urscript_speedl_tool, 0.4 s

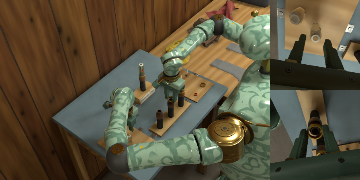R 88 967 949, -1 100 1, -77 -1 64, 30. L -109 1007 797, 0 100 0, 65 0 76, 36. Base. Camera 1097, -5 69 72, 100 8 0

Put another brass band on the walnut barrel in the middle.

speedl(in_tool([-0.002, -0.001, 0.024, 0.00, 0.00, 0.00]), a=5) # right
rq_move(254) # right
speedl(in_tool([0.000, 0.000, 0.000, 0.00, 0.00, 0.00]), a=5) # left
rq_move(172) # left
set_base([0.000, 0.000, 0.000])
